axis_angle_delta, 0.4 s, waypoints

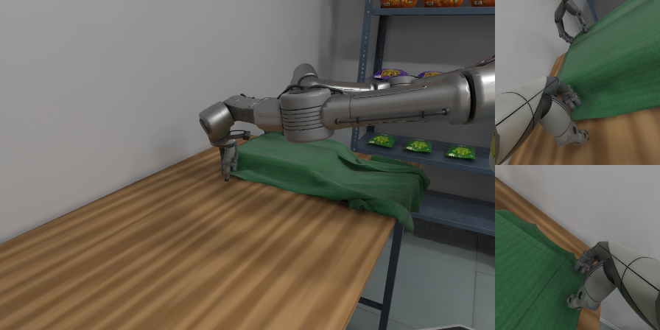R 826 -147 78, -2 0 -100, 100 6 -2, 53, tips 13 17 134, 25 86 135, 6 86 135, -11 85 131. L 811 159 17, 2 -4 -100, -46 89 -4, 53, tips 13 -16 134, 25 -86 135, 6 -86 135, -11 -84 131. Base. Camera 119 1051 475, 53 -76 -36, -82 -57 0

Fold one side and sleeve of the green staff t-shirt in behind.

right position: 0.0 0.0 -0.6; rotation: -0.02 1.00 0.02 1.6; gripper: 2.0; thumb: 0.2 2.2 -0.3; index: 0.0 -1.4 -0.1; middle: 0.0 -0.9 -0.1; ring: 0.0 -0.8 0.0
left position: 0.1 -0.3 -0.3; rotation: -0.78 0.62 -0.03 0.1; gripper: 2.5; thumb: 0.2 -1.9 -0.3; index: -0.1 1.2 -0.1; middle: 0.0 0.9 -0.1; ring: 0.0 0.8 0.0
base: 0.0 0.0 0.0
